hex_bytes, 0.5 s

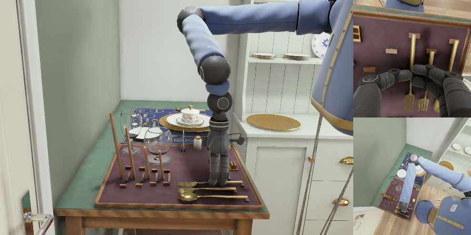R 140 494 948, 1 100 -8, 3 -8 -100, 0, tips 0 -13 159, 15 10 161, -15 8 160. Base. Camera 510, 1 28 96, 100 -3 0

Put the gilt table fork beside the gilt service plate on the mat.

80181172B800800800FFF80080D7EF8007D27F6800800800800800800
